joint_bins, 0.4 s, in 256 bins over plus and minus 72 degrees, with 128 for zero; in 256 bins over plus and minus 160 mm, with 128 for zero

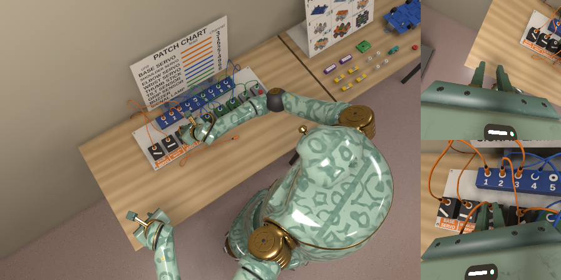R joints 65 5 -83 75 45 -86 100, 589 24 76, 66 2 -75, 3 -100 0, 10. L joints 62 95 -57 131 95 -74 56, 415 397 249, 50 -5 -87, -10 -100 0, 26. Torso joints 366. Base. Camera 161 393 1412, 21 -28 -93, -78 -62 1

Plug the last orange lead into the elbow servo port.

126 127 126 123 122 134 128 0 128 128 128 128 128 128 128 60 128 128 128 128
